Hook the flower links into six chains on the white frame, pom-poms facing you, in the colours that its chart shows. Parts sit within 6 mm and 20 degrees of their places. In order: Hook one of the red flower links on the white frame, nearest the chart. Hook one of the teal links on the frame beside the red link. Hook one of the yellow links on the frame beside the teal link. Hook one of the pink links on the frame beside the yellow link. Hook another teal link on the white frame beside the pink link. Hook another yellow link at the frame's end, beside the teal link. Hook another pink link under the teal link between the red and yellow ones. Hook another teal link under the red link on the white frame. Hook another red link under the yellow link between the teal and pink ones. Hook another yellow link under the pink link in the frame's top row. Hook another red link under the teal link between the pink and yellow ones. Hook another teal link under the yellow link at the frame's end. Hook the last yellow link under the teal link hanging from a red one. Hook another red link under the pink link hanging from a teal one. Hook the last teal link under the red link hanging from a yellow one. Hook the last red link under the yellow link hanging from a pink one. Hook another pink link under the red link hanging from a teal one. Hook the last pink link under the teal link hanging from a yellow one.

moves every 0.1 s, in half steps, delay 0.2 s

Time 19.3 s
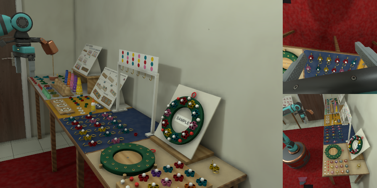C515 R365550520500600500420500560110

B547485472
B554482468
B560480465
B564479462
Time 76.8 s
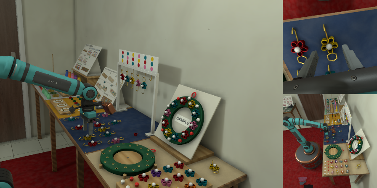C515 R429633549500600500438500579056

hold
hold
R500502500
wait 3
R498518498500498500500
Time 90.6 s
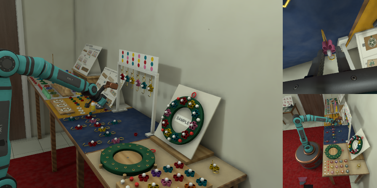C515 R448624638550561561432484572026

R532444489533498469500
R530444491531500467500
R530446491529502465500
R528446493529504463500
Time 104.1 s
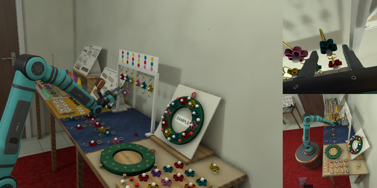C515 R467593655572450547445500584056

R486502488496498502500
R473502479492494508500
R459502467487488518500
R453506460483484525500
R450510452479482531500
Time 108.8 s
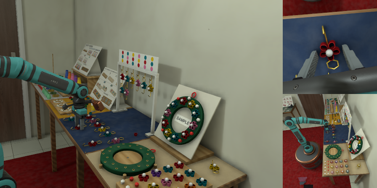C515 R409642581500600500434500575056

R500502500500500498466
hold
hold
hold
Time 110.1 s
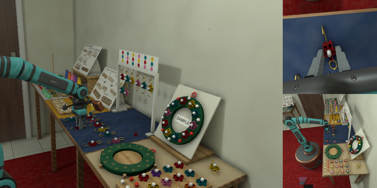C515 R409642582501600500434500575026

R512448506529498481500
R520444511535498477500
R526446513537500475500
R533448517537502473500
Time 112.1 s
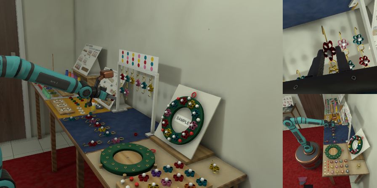C515 R462596612571529564435493575026

R575482542515518464500
R559488534511516472500
R541494525509512480500
R522498513
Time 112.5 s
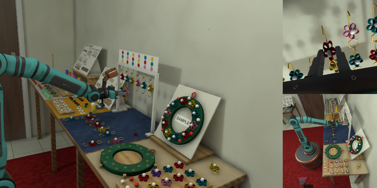C515 R477591620581505558442498582026

R510502506
hold
hold
hold
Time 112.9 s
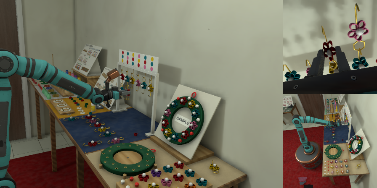C515 R482591623584498555445499584026

R510500504
R520502511
R524506513
R520512513
R514516508
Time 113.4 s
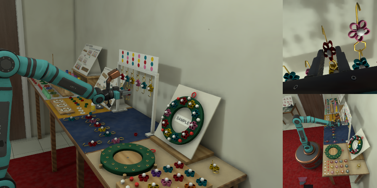C515 R485591625584498555445499584026

R508520504
R504518500
R500514500500500500530
hold
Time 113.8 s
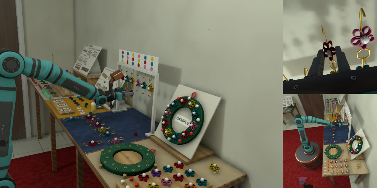C515 R487594627584498555445499584026

hold
hold
hold
hold
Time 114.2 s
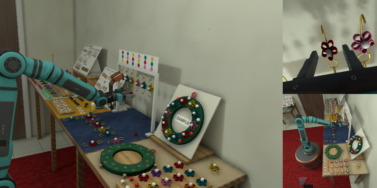C515 R487595627584498555445499584056

R484500487502498504500
R469502475504496510500
R450502450507496522500
R444504432511496532500
R453506414513498540500
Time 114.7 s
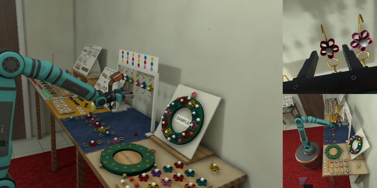C515 R483595624583501556444496583056

R471510403513502542500
R495512394513508542500
R512514386513512542500
R530514381513518540500
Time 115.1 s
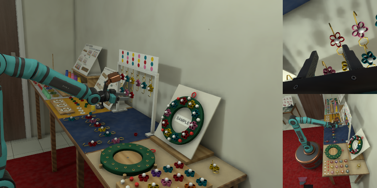C515 R476597608580517557448475581056

R540516375513520538500
R550516374513524534500
R558516372511526532500
R564516372511526532500
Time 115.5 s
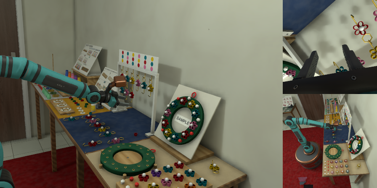C515 R481599587580533551465457583056

R566518372511526530500
R568520372511528528500
R570518374511530526500
R572518376511530526500
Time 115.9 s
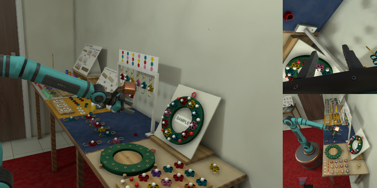C515 R493602565579546541489445583056

R572518378511528526500
R572518380511528526500
R572516382511530524500
R572518386511530524500
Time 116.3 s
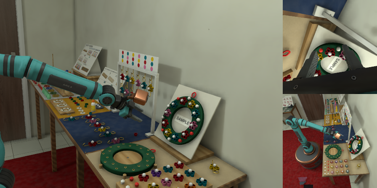C515 R506605543576557531514439578056

R574518386511528524500
R576518388511528524500
R578518390513528524500
R577518394513528522500
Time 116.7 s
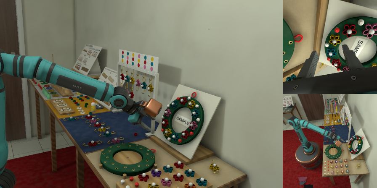C515 R522608519569569522541438567056

R579518397513528522500
R581518401513528524500
R583518403513528524500
R587520407515530525500
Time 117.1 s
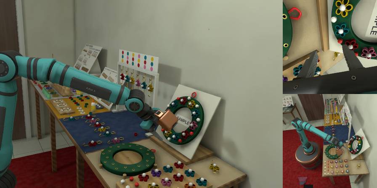C515 R535611502562576517559440554056

R589520411515530527500
R593522421515530529500
R594524431515528529500
R596526447515528529500
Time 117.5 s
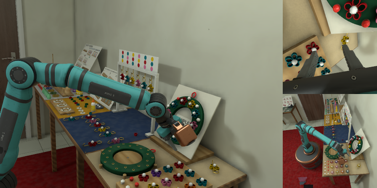C515 R554615483549586515579449533056

R595526465515528531500
R592528487515528531500
R588530507513528532500
R579532531511526534500
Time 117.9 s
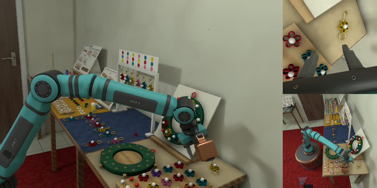C515 R570619476536592516591462515056

R571534546509526534500
R556538558507524534500
R542540559505524534500
R524538547503518528500
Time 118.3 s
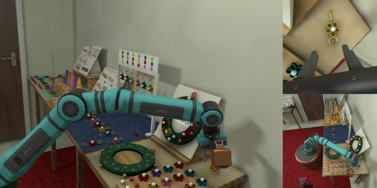C515 R585625481518597517598483496056

R513534532501512520500
R502520514
hold
hold
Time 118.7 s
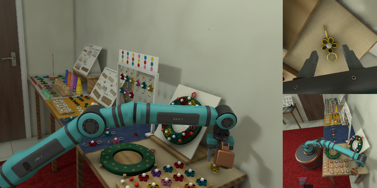C515 R590633489503599517599500484056

hold
R498500502
hold
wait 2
R496498502
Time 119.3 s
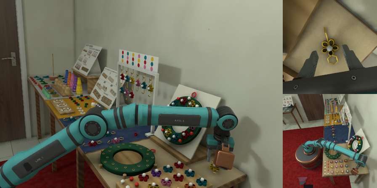C515 R590633489503598517599500485056

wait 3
R496518502
R494534500500498500500
R494542500
R494538500
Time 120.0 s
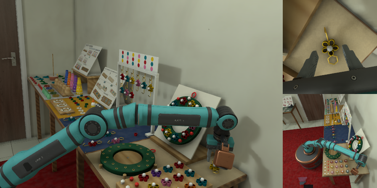C515 R590636490503598517599500485056

R496526500
R496516500
R498506500
hold
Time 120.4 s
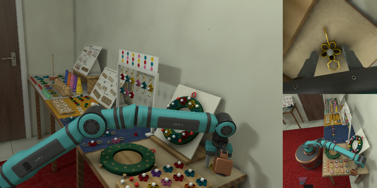C515 R589641489502598517599500486056

hold
R496498502500500500466
hold
hold
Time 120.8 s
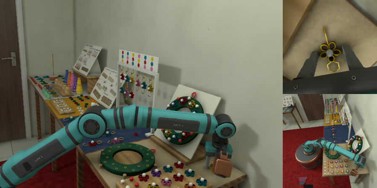C515 R589642489503598517599500485054

R498500500
hold
hold
hold
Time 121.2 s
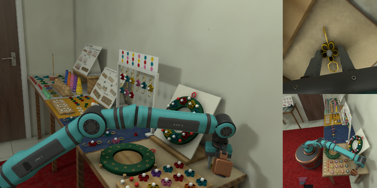C515 R589642490502598517599500485033

hold
hold
hold
R496482498498498498500
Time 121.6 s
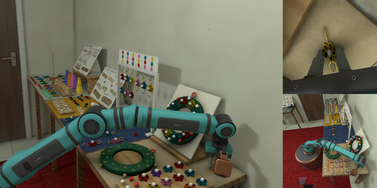C515 R589642490502598517599500485026

R490462496498498494500
R475432483498496488500
R457414469501496484500
R438408452501494484500
R424416442499492484500
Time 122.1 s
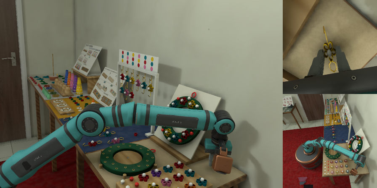C515 R587634488506598517599496487026

R412430437497492484500
R404438435497492484500
R400446435496494486500
R396450435496494486500
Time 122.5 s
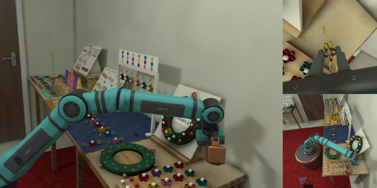C515 R573619476516597517599485492026

R394456435494496486500
R390460436492496486500
R390464440492496486500
R388466442492494486500
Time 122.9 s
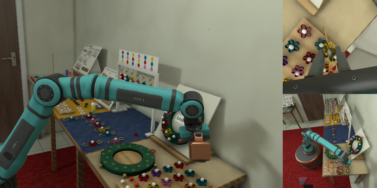C515 R554610464525596516597475496026

R384468448491494484500
R379472454489494484500
R377474464487492482500
R377476474487490480500
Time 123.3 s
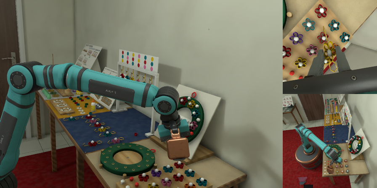C515 R534604453534593512594466501026

R376476490483486477500
R376478508481482475500
R385482534477478475500
R396486555477476475500
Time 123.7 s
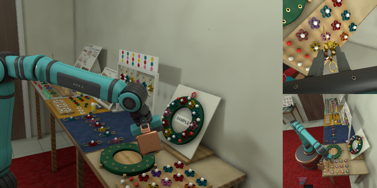C515 R511599449546588507588453512026

R416490575477472475500
R431492590479470475500
R447492602479466477500
R456494611481466477500
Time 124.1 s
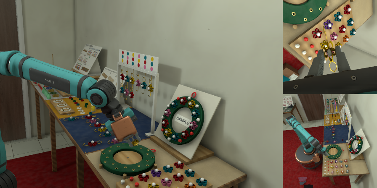C515 R493597459559580503575443533026

R466494617483464477500
R474496623483464477500
R480496627483464479500
R486498632485464479500
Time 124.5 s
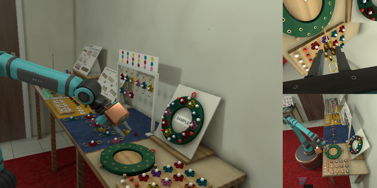C515 R485595480570571507557439556026

R490496634487462480500
R494498636487462480500
R496496638487462480500
R497496640487464480500
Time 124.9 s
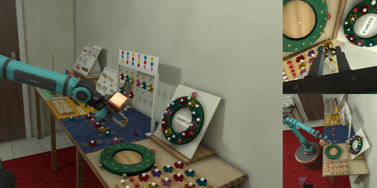C515 R482595507576562518530441575026

R497496640487464480500
R500496638487466480500
R500496638487466480500
R499496640489468480500
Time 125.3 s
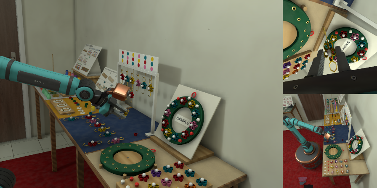C515 R482594530579555528508446584026

R499496640489468478500
R499496640489470476500
R499494640487470474500
R497494640487472474500
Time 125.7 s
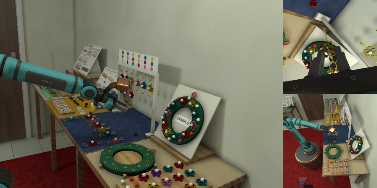C515 R482593555579547539484455588026

R498494638485474469500
R500494638485474467500
R504494632483478463500
R510494624483482463500
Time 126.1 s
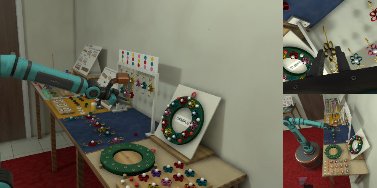C515 R482593580579537549461469587026

R523494607483488461500
R535496589485492464500
R542498563489496470500
R537498541493498480500
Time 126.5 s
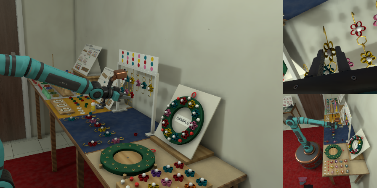C515 R484592601581524554447490584026

R523498519496500488500
R510498506498500496500
hold
hold
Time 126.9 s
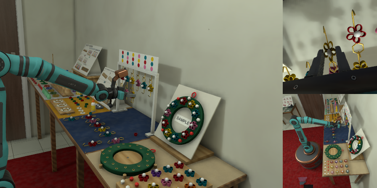C515 R490591609583516554446500584026

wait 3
R500502496
hold
R500502496
hold
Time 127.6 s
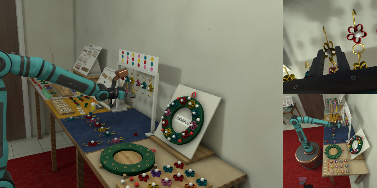C515 R491591609583516554446500584026

hold
R510500504
R520500511
R524506515
R520512513
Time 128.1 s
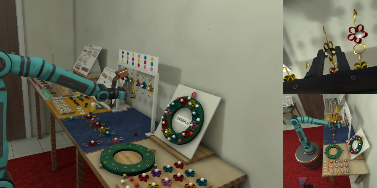C515 R492591609583516554446500584026

R514516508
R510520504
R504518502
R500514500500500500530
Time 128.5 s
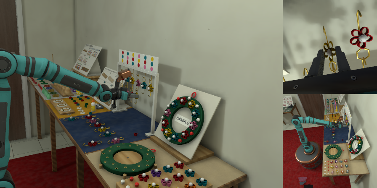C515 R495594611583516554446500584026

hold
hold
R498502498
hold
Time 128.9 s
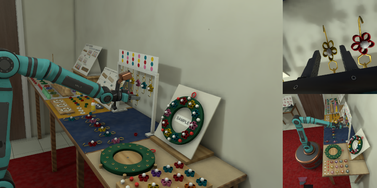C515 R496596612583516554446500584056

hold
hold
R486500490498498502500
R473502479496496506500
R447508456489494516500
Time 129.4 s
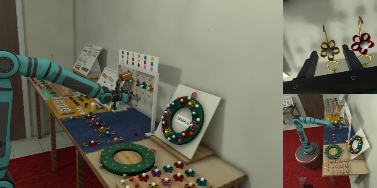C515 R495596611582517554445501584056

R430516438483492523500
R421526417479492531500
R423532407477494533500
R429538402477496535500
